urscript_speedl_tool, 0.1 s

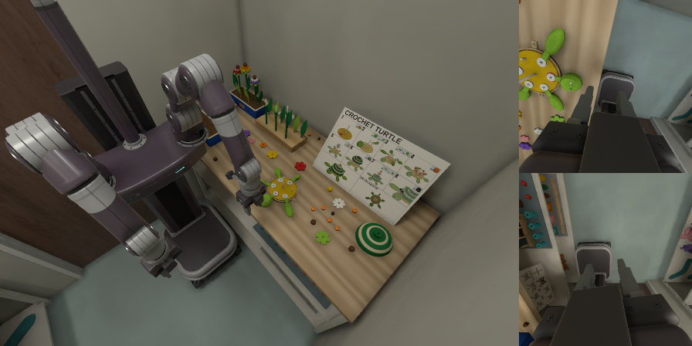R -308 754 214, 1 100 -1, -63 0 -77, 44. L -57 754 423, 0 100 -1, -73 0 -68, 44. Base. Camera 876, -4 79 61, 100 4 0

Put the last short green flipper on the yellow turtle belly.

speedl(in_tool([0.000, 0.000, 0.000, 0.00, 0.00, 0.00]), a=5) # right
rq_move(137) # right
speedl(in_tool([-0.039, -0.056, -0.023, 0.01, -0.01, -0.26]), a=5) # left
rq_move(137) # left
set_base([0.000, 0.000, 0.00])
